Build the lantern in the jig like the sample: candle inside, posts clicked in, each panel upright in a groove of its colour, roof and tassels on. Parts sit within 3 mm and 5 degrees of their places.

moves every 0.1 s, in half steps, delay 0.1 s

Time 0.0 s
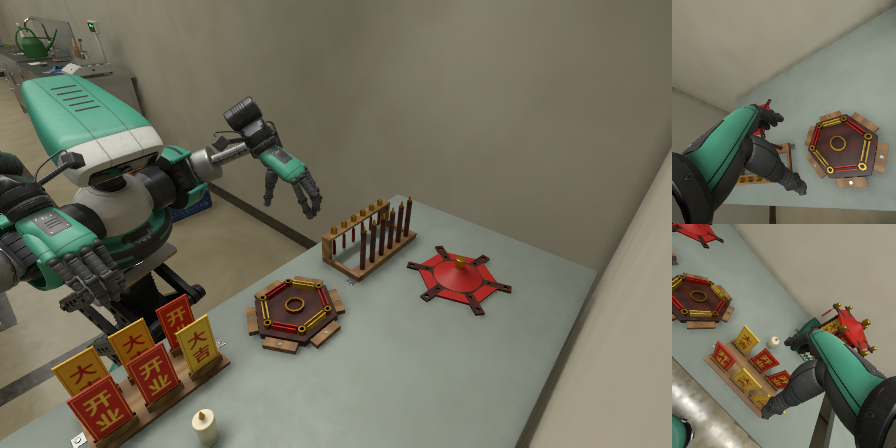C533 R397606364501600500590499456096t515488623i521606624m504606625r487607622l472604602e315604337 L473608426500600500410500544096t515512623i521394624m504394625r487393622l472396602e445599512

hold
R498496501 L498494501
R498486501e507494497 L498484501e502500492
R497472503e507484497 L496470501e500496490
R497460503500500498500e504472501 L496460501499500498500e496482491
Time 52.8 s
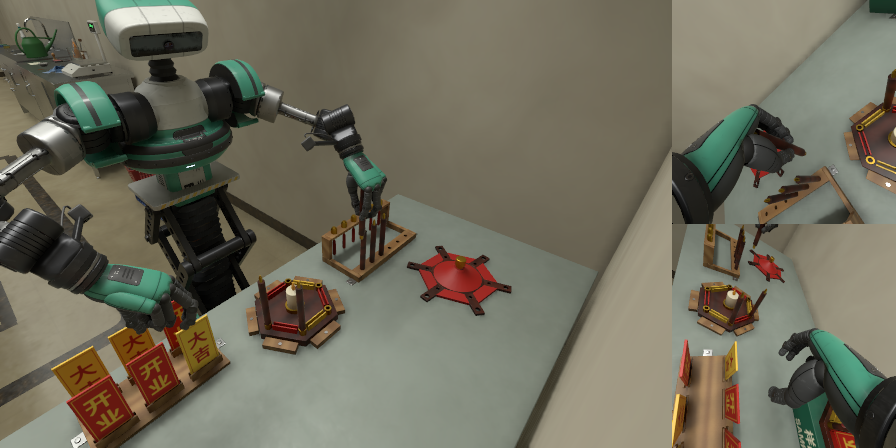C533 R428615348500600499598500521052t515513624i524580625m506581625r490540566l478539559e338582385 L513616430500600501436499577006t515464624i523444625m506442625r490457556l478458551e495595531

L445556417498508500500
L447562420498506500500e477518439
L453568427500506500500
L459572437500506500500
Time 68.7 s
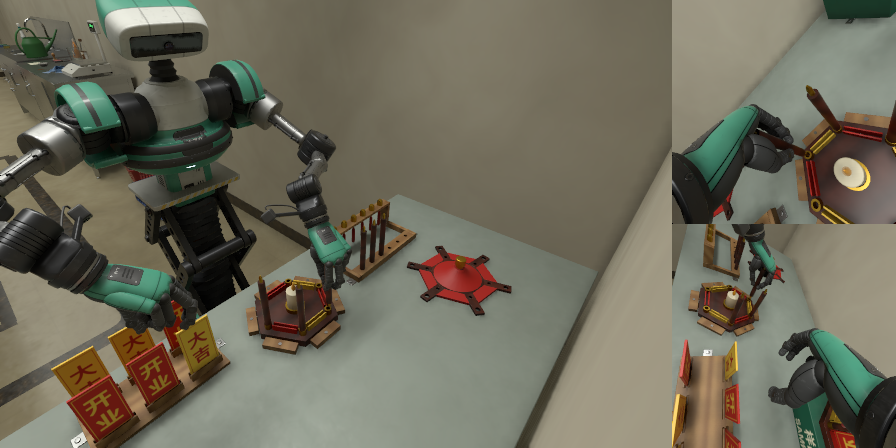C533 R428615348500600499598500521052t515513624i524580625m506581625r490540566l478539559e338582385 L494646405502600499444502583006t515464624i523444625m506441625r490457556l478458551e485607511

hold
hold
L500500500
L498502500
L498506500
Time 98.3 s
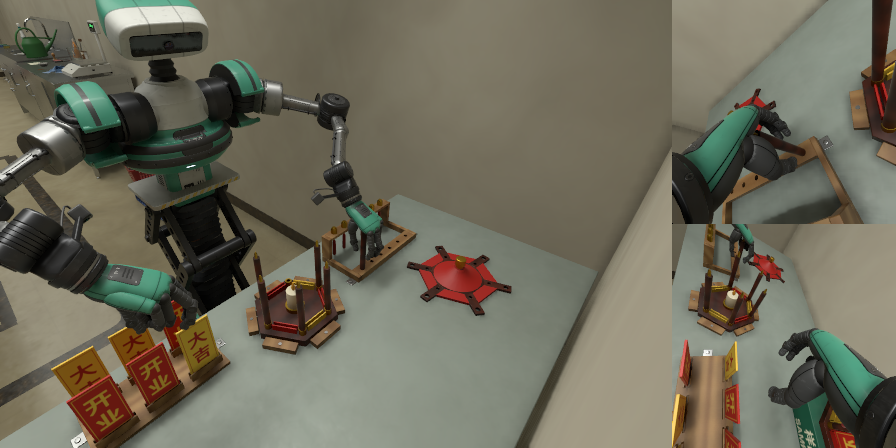C533 R428615348500600499598500521052t515513624i524580625m506581625r490540566l478539559e338582385 L517655446500600500426500568034t515478624i523429626m506428626r490459566l478461560e497588547

hold
hold
L500498500
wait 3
Lt500495500i500507500m500506500
hold
Lt500495500i500507500m500506500
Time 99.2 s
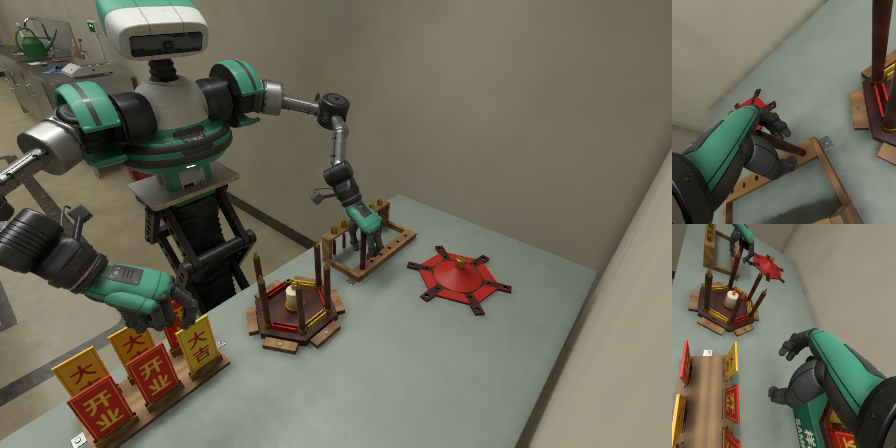C533 R428615348500600499598500521052t515513624i524580625m506581625r490540566l478539559e338582385 L518655446500600500426500568029t515476624i523432626m506431626r490459566l478461560e497588547

Lt500495500i500507500m500506500
Lt500496500i500507500m500506500
Lt500496500i500507499m500506499
Lt500496500i500507499m500506499
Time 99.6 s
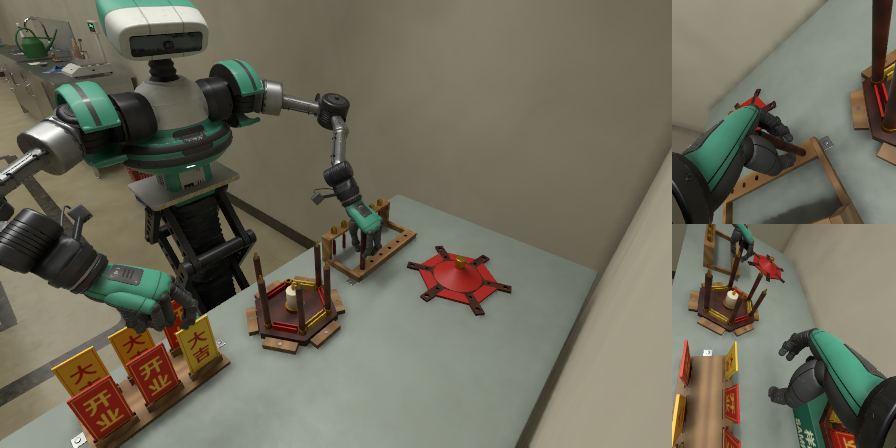C533 R428615348500600499598500521052t515513624i524580625m506581625r490540566l478539559e338582385 L518655446500600500426500568015t515470625i524441626m506439626r490459566l478461560e497588547

Lt500495500i500506500m500506500
Lt500499500i500505500
Lt501494498i499501499m500501499
L500500502t501486495i499504497m500504496r500500497l501500498
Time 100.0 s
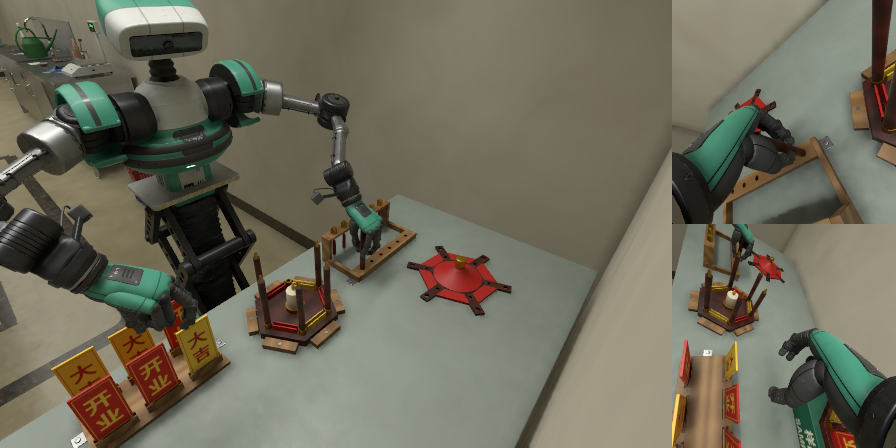C533 R428615348500600499598500521052t515513624i524580625m506581625r490540566l478539559e338582385 L518655446500600500426500568009t515469625i524446626m506443626r490459566l478461560e497588547

Lt502478492i498506496m500507495
L500492500i498509496m500509495r500500497l501500497
L500478500m499510496r500500497l501500497
L496468499
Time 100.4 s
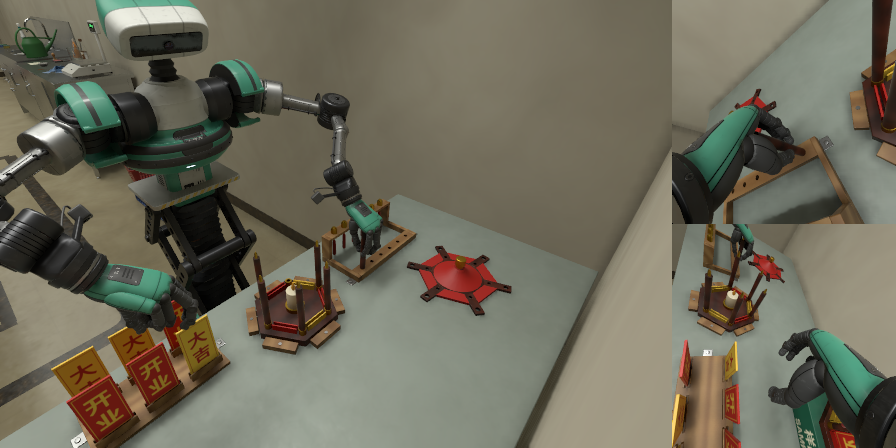C533 R428615348500600499598500521052t515513624i524580625m506581625r490540566l478539559e338582385 L518654446500600500426500568007t515466624i524445625m507442625r490460563l479461557e497587547

L492468500r500500497l500500498
L478472497500498500500r500500497l500500498
L457474490500494500500
L434476484500490500500t501482494r500499497l500499498
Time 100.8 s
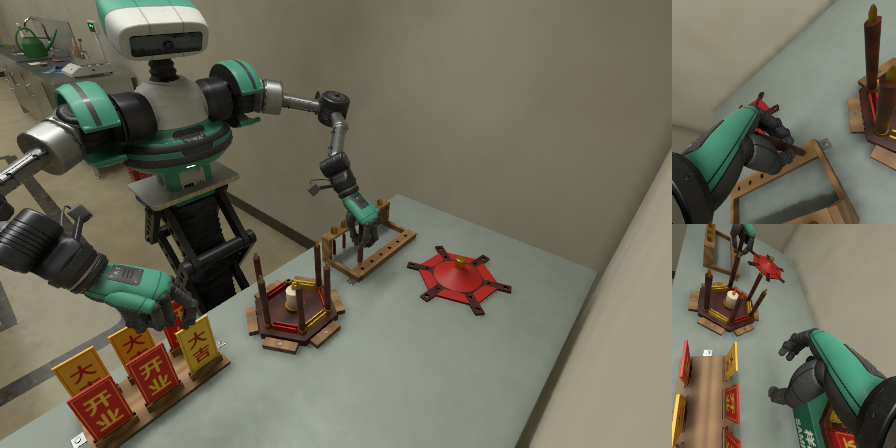C533 R428615348500600499598500521052t515513624i524580625m506581625r490540566l478539559e338582385 L514648446500600500426500567006t515465624i523446625m505442625r490460560l479461554e498586548

L416478482500488500500e503500468
L404480480500486500500
L400482479502484500500m500510495r500499498l500499498
L398486478502482500500
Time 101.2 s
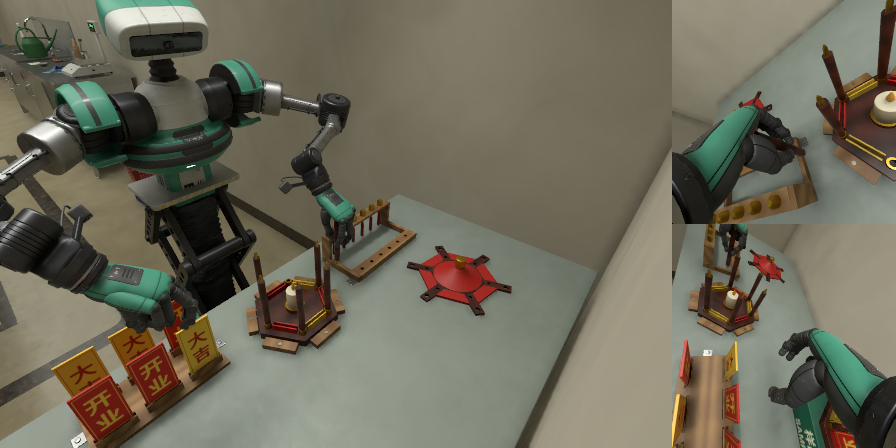C533 R428615348500600499598500521052t515513624i524580625m506581625r490540566l478539559e338582385 L497643442500600499420501560006t515465624i523446625m505442625r490459557l478460552e498586542

L398490478500482500500
L402494479500484500500r499498499l500499500e489516425
L412500481502488500500
L431504486502492500500
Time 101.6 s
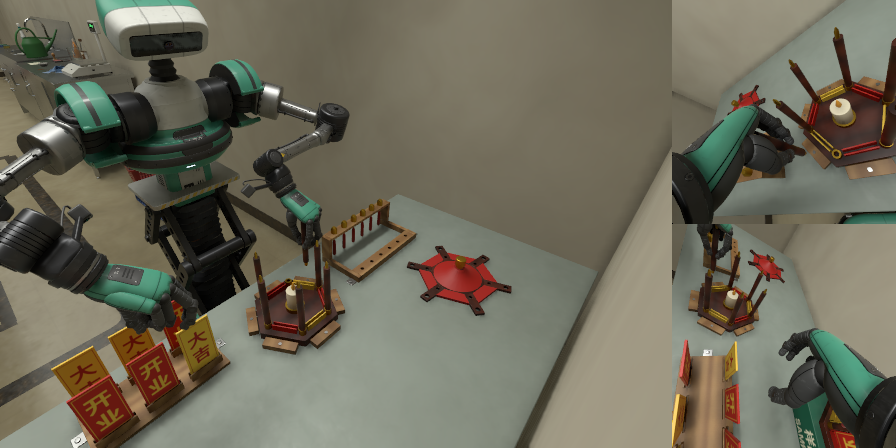C533 R428615348500600499598500521052t515513624i524580625m506581625r490540566l478539559e338582385 L476641438500600499413501549006t515465624i523446625m505442625r490457556l478458551e496590528

L455510491
L479508495500498500500
L492506498
hold
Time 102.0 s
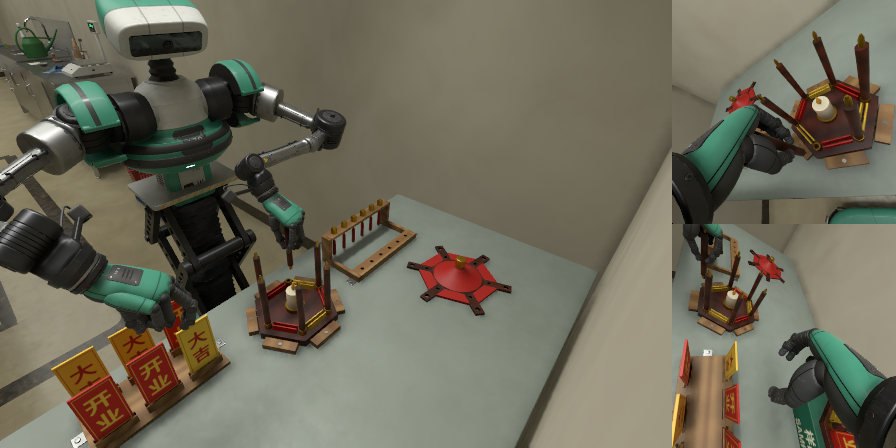C533 R428615348500600499598500521052t515513624i524580625m506581625r490540566l478539559e338582385 L468643436500600500411500547006t515465624i523446625m505442625r489457556l478458551e494593519

hold
hold
L498502483502500500500
L496506466
L494510464502500500500
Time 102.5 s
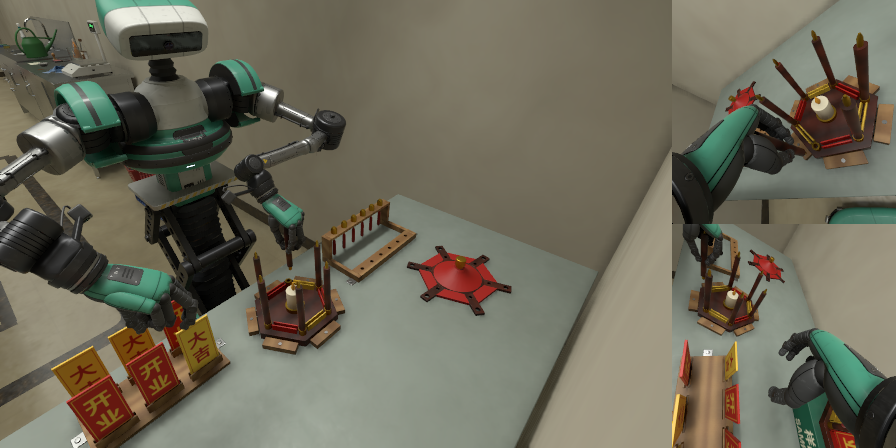C533 R428615348500600499598500521052t515513624i524580625m506581625r490540566l478539559e338582385 L467643435500600500411500547006t515465624i523446625m505442625r489457556l478458551e493594518

L496514474502500500500
L499512487t500483494
L499508498
L500504502
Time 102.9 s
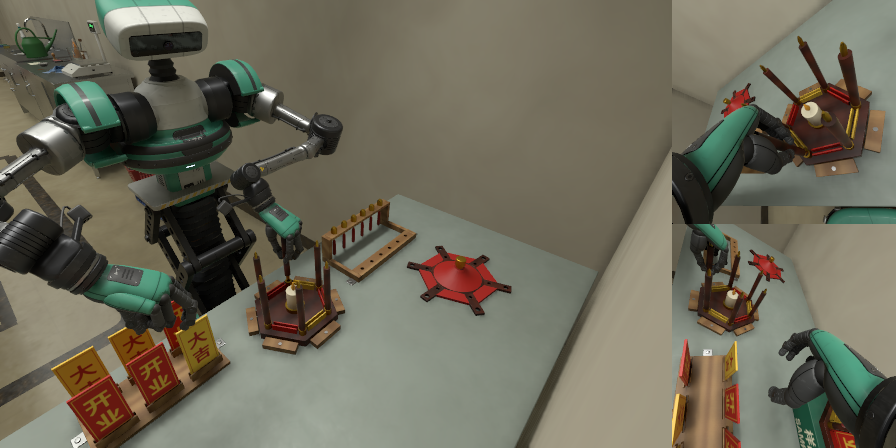C533 R428616348500600499598500521052t515513624i524580625m506581625r490540566l478539559e338582385 L466646429500600502411499547006t515465624i523446625m505442625r489457556l478458551e491595512

L500504500
L500504500
L500506500
L500506500
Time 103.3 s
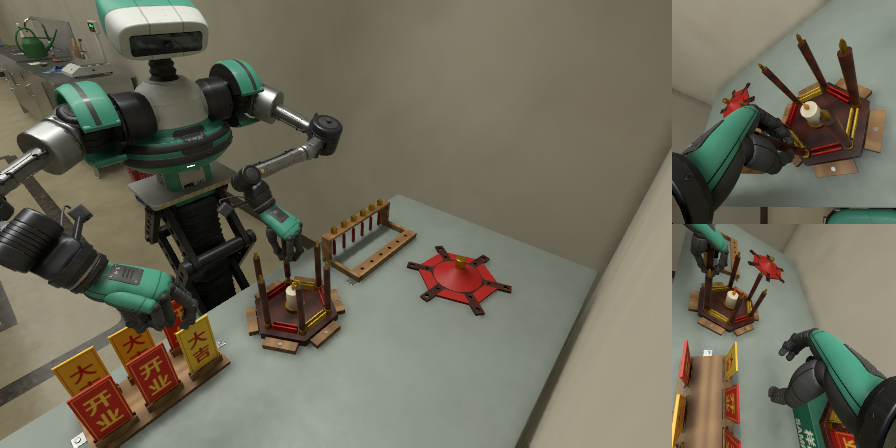C533 R428615348500600499598500521052t515513624i524580625m506581625r490540566l478539559e338582385 L466647429500600502412499547006t515465624i523446625m505442625r489457556l478458551e491595513

L500508500
hold
hold
hold
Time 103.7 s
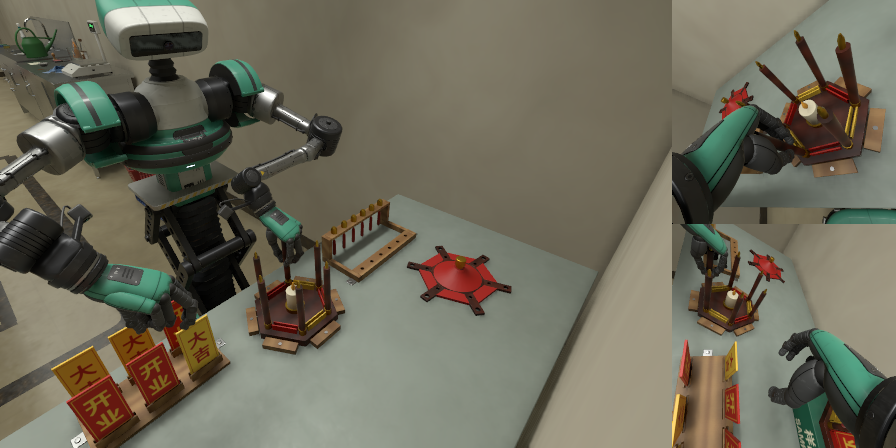C533 R428615348500600499598500521052t515513624i524580625m506581625r490540566l478539559e338582385 L466648429500600502412499547006t515465624i523446625m505442625r489457556l478458551e491596513

L500506500
L500516502e500500498
L500526502
L502530500
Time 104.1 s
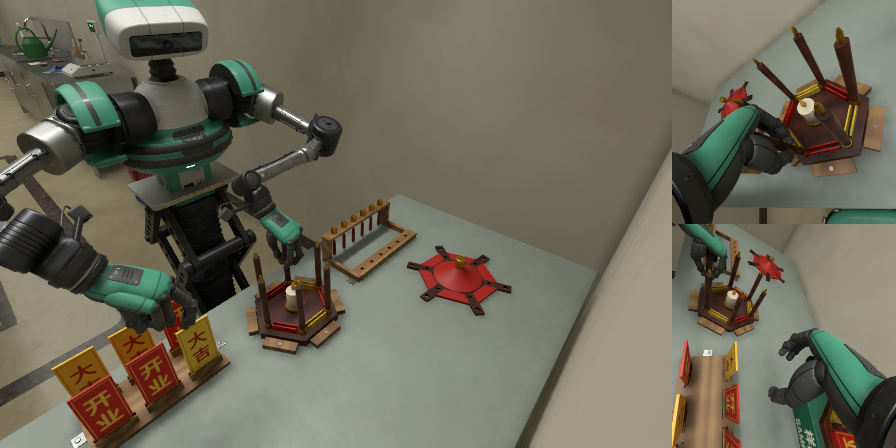C533 R428615348500600499598500521052t515513624i524580625m506581625r490540566l478539559e338582385 L466651429500600502412499547006t515465624i523446625m505442625r489457556l478458551e491596513

L501534502
L501538504i499506498
L499536504t502481493i499506498m500508497
L499532504
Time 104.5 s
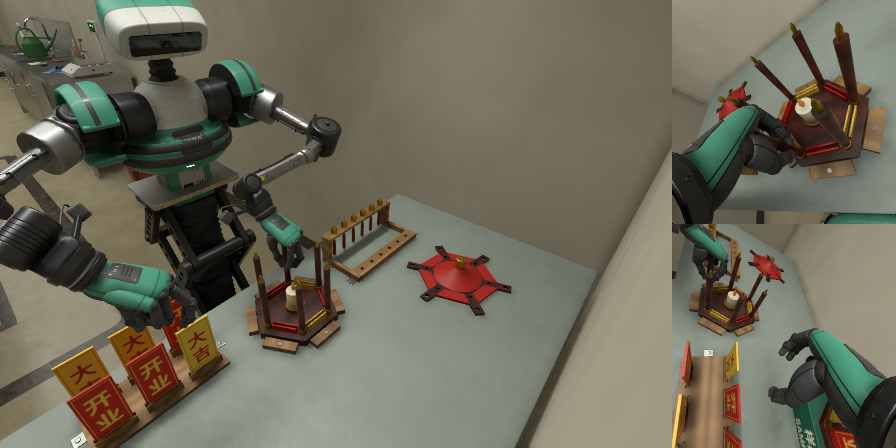C533 R428615348501600499598500521052t515513624i524580625m506581625r490540566l478539559e338582385 L467652429500600500411500547005t515466624i523448624m505443624r489457556l478458551e490597513

L499522504
L499510504
L499500504
L499492504
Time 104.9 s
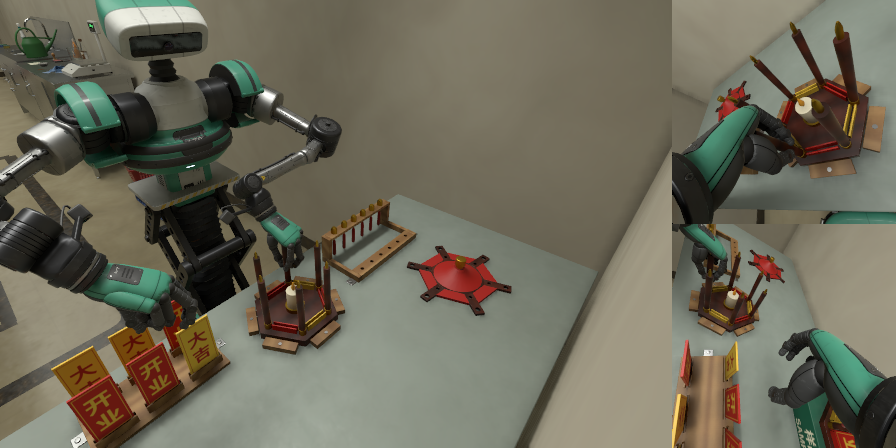C533 R428615348500600499598500521052t515513624i524580625m506581625r490540566l478539559e338582385 L466652429499600501412499547005t516466624i524448624m506442625r489457556l478458551e490597513

L500492502
hold
hold
hold
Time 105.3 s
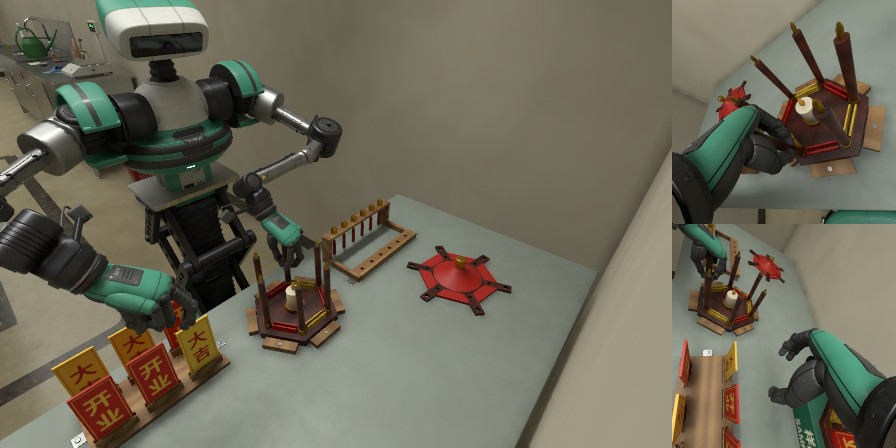C533 R428615348500600499598500521052t515513624i524580625m506581625r490540566l478539559e338582385 L466652429499600501412499547005t516465624i524447625m506442625r489457556l478458551e491597513

hold
R499504512500508500500t500506500i500494500m500495500 L500498502t500491497i499504498m500505498
R499510522500518498500t500511500i500489500m500489500 L500500502t500499500i500499500m500501500
R497514530500528498500t500508500i500492500m500492500 L500502502t500501500m500499500
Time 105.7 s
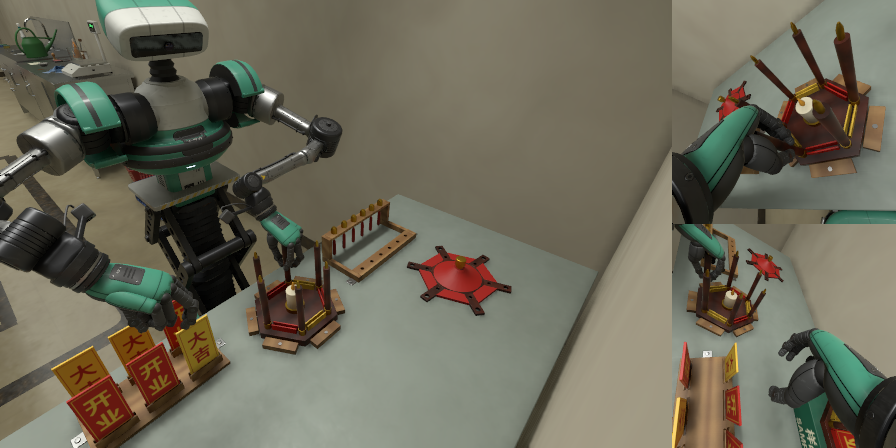C533 R428616349500600499598500518047t515516624i524577625m506578625r490540566l478539559e337582385 L466652429499600501412499547006t516466624i524447625m506442625r489457556l478458551e490597513

R499516533500536498500t501505500i499498500m500498500 Lt500501500i500498500m500498500
R499518531499538498500t500499500i499499500m500499500 Lt500501500i500498500m500498500
R499520529499540496500t500503500i500497500m500496500 Lt500502500i500497500m500497500
R500520527499540496500t500504499i500497500m500497500 Lt499509500i500487500m500492500r500502504l501502502
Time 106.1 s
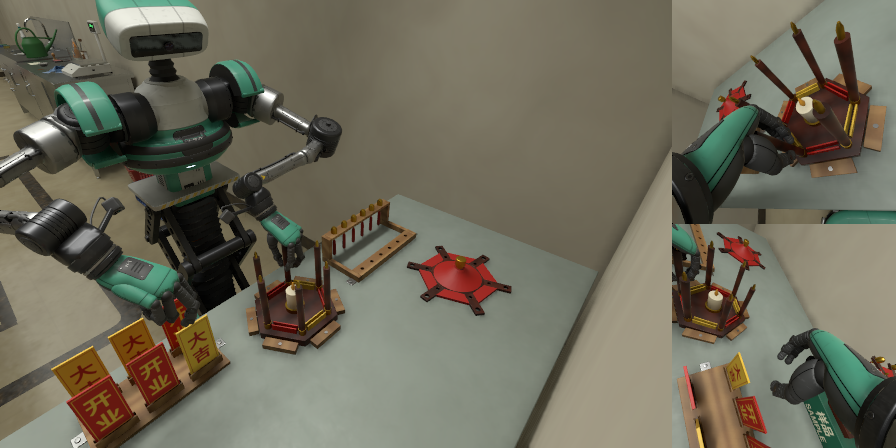C533 R428619356502600498600498493035t515522624i523571625m506572625r490540566l478539559e328581388 L467652429499600501412499547011t516468624i524444625m506440626r489457556l478458551e490597513

R498520526501540496500t501513497i500494499m500494498r500500497l501500498 Lt499511500i500482500m500490500r500501503l500501503
R499520522501540496500t500501500i500500501m500499500r500500501l501500501 Lt499508500i499487500r500502507l501502505
R499524522499540498500t500505499i500497499m500497499r500500499l501500500 L500498500t500503500r500500504
R501526521499540498500t499495501i500501500m500501501r500500502l500500501 L500486500i500500501r500500504
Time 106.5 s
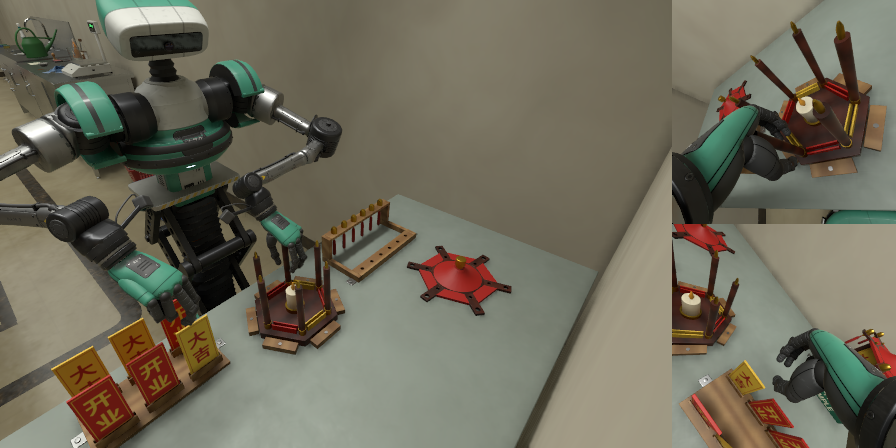C533 R428624361505600497593494465023t515529623i524568625m506567624r490540565l479539559e322580390 L467652429499600501412499547034t515478624i524428625m506430626r490459561l478460555e490597513

R500528518499540498500t500497501m500501501 L500470500r500500502l500500502
R500532516501540496500i500502501r500500501l500500501 L500448500i500501500r500500502e508474494
R499538514499538496500 L500430500r500500502l500500502e510466492
R500546510499530498500 L500420500e508466492
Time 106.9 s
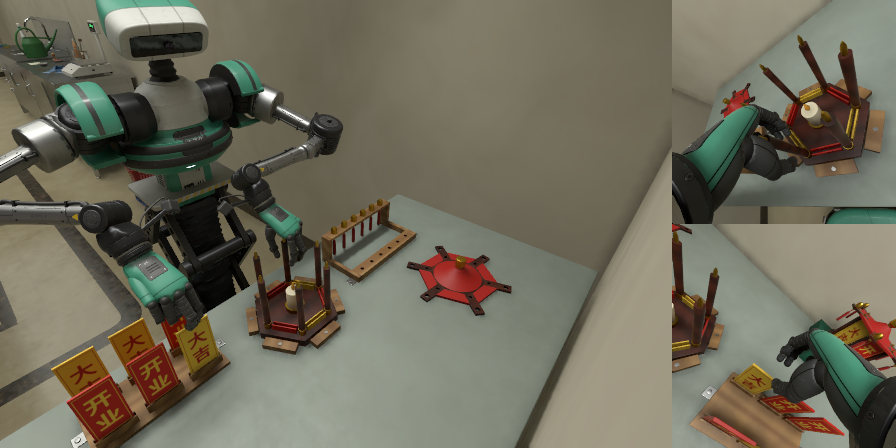C533 R428630365506600495580492440027t515526624i524568625m506568625r490540566l479539560e321582390 L466644429500600501412499547033t515478624i524429625m506429626r490459564l478460558e491595512

R501552506500518500500 L500418502r500501501e508468494
R501544502 L503422503500504500500r500501501l501500501
R500530500500502500500 L511430505502510500500
R500514500 L526440512502518500500
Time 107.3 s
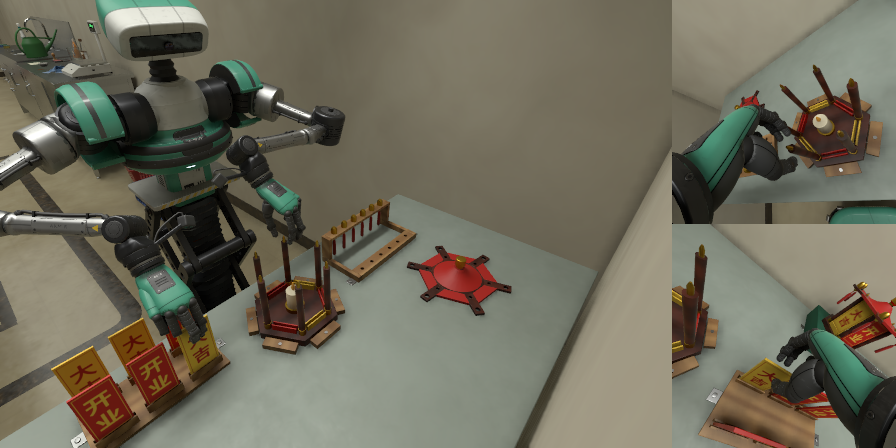C533 R428640366506600494573491432028t515525624i524568626m506568625r490540566l479539560e323585390 L467628430500600501412499548033t515478624i524429625m506429626r490459565l478461559e493588512

L541448520500526500500
L557460528498532500500
L568470532498538500500
R500498500 L570478535500540502500
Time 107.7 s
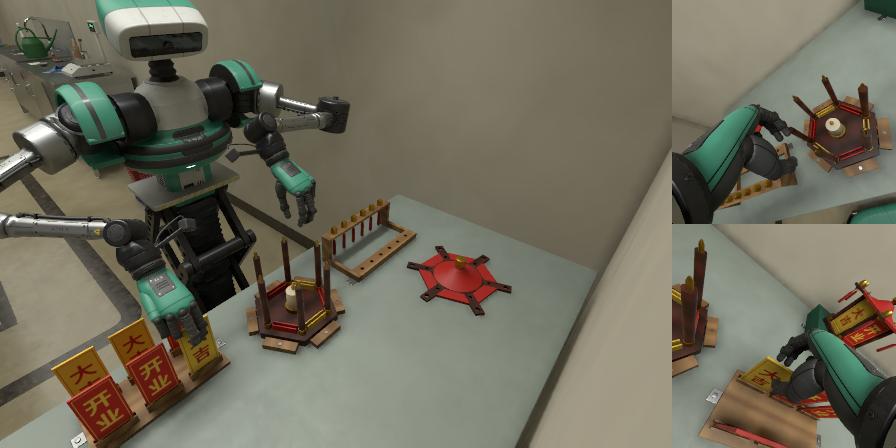C533 R428641366507600494573491432028t515525624i524568626m506568625r490540566l479539560e323586390 L477618434500600501424499564033t515478624i524429625m506429626r490460566l479461559e497583522

L568484534500540502500e507482592
L566488532500538500500
L565490530498538500500
L563496529500540500500
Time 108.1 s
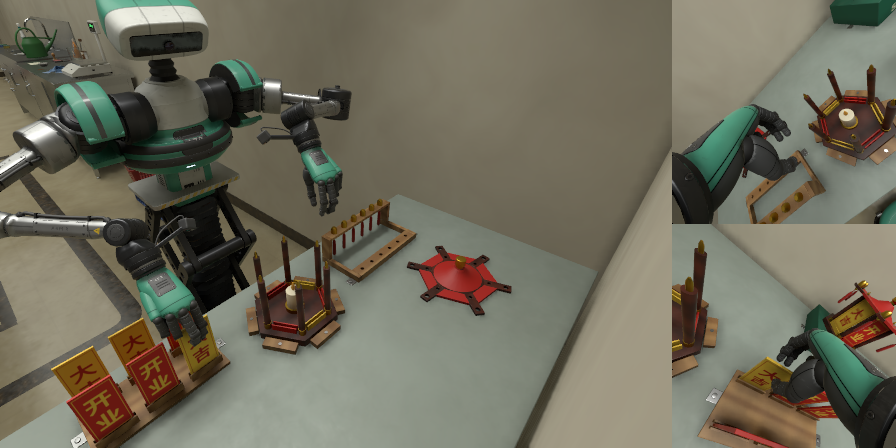C533 R428641366507600494573491432028t515525624i524568626m506568625r490540566l479539560e323586390 L491615441500600501445499583033t515478624i524429625m506429626r490460566l479461559e499579541

L565498532500540500500
L566498532500540500500
L566498532498540500500
L568498532498540500500
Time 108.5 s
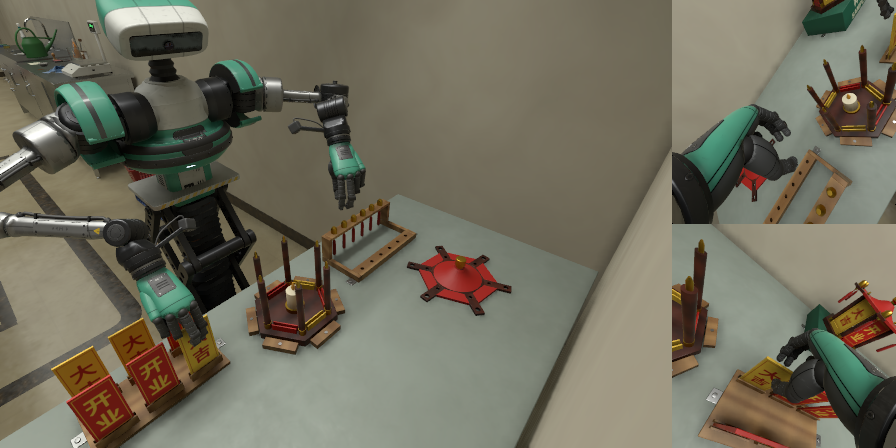C533 R428641366507600494573491432028t515525624i524568626m506568625r490540566l479539560e323586390 L504614447500600501471499596033t515478624i524429625m506429626r490460566l479461559e498578553

L570502535500540500500
L576504536500540500500
L578504537500538500500
L572504533500532500500
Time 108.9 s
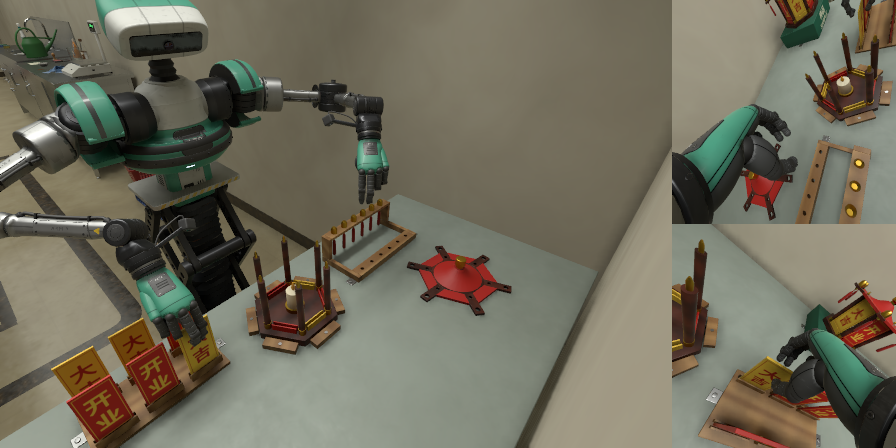C533 R428641366507600494573491432028t515525624i524568626m506568625r490540566l479539560e323586390 L520615454500600500499500600033t515478624i524429625m506429626r490460566l479461559e497579557

L557504528500524500500
L531502516500514500500e501496494
hold
L500500500
